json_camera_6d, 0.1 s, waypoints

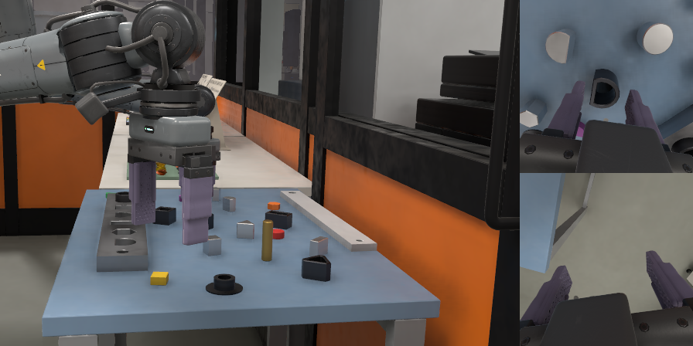R -104 56 724, -3 98 17, 67 15 -73, 94. L -142 44 1446, -3 98 17, -73 10 -67, 52. Base. Camera 333, 3 -99 -17
{"right": {"position": [-0.104, 0.056, 0.724], "rotation": [0.744, -0.090, 0.662, 0.668, 0.148, -0.729], "gripper": 0.094}, "left": {"position": [-0.142, 0.044, 1.446], "rotation": [0.678, 0.144, -0.721, -0.735, 0.095, -0.672], "gripper": 0.052}, "base": [0.000, 0.000, 0.000]}

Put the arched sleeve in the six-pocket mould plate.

{"right": {"position": [-0.104, 0.057, 0.725], "rotation": [0.751, -0.088, 0.654, 0.659, 0.145, -0.738], "gripper": 0.094}, "left": {"position": [-0.143, 0.054, 1.448], "rotation": [0.673, 0.146, -0.725, -0.739, 0.087, -0.669], "gripper": 0.024}, "base": [0.000, 0.000, 0.000]}
